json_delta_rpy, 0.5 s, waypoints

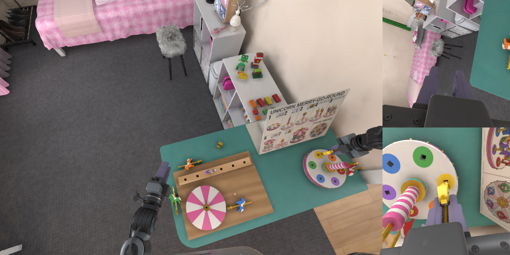R 317 -714 125, 0 0 -100, 97 23 0, 12. L 309 93 201, 87 -30 -38, -42 -9 -90, 28. Base. Head -6 69. Camera 216 -5 880, 36 -4 -93, -10 -100 0

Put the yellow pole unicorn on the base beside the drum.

{"right": {"position": {"x": 2.0, "y": -0.3, "z": -6.2}, "grip": 0.00}, "left": {"position": {"x": 0.1, "y": 0.1, "z": -0.3}, "rotation": {"roll": -0.1, "pitch": -0.1, "yaw": 0.0}}}
